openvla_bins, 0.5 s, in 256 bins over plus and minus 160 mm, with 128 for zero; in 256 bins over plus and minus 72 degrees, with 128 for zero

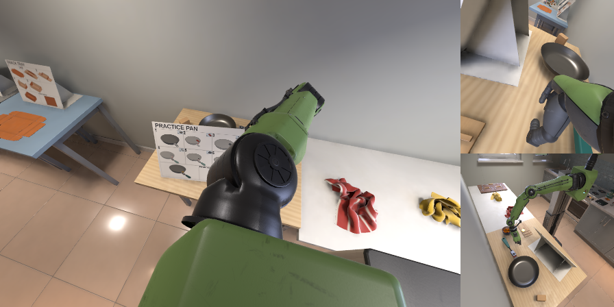R 152 -51 891, 9 72 69, -90 -23 36, 23, tips 17 21 107, 16 73 108, 7 44 74, -10 40 66. Base. Head -74 56. Camera 756, 0 -56 -83

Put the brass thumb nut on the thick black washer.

128 119 117 128 128 128 63 128 128 128 128 128 128 128 128 128 128 128 128 128 128 128 128 128
